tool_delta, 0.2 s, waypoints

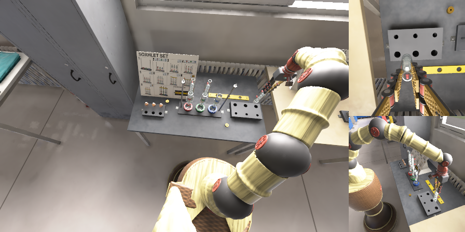R 629 752 537, 0 100 1, -99 0 10, 19. Base. Camera 1737, 0 91 41, 100 0 0

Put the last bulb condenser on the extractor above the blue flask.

R488582450500501499495 B501499500
